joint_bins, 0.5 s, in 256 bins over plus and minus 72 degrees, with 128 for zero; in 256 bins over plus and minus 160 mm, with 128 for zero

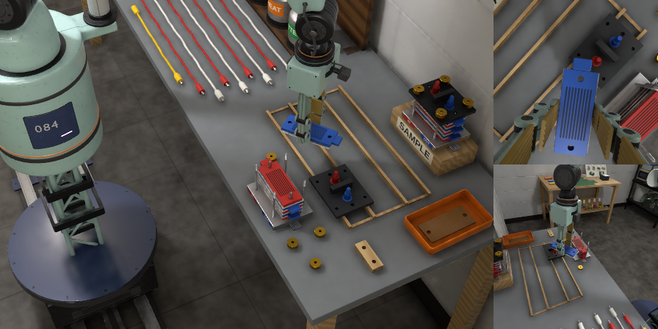R joints -54 45 114 2 20 17, 446 571 145, 0 2 -100, 57 -82 -2, 56. Torso joints 233. Base. Camera 1487 -120 1428, -59 29 -75, 45 89 -1

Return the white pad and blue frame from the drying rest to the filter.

143 123 135 129 126 151 80 128 128 128 128
